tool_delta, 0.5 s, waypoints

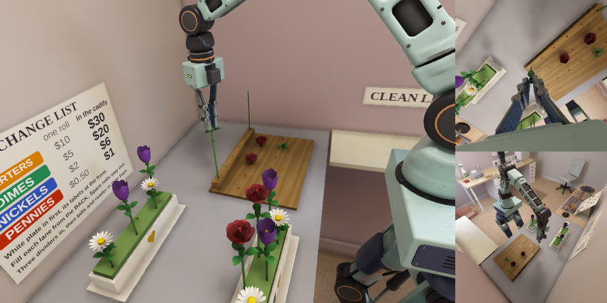R -82 368 734, 0 100 0, 74 0 67, 10. Base. Camera 615, -4 54 84, 100 8 0

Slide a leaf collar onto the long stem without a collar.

R498499513500500500490 B500500500
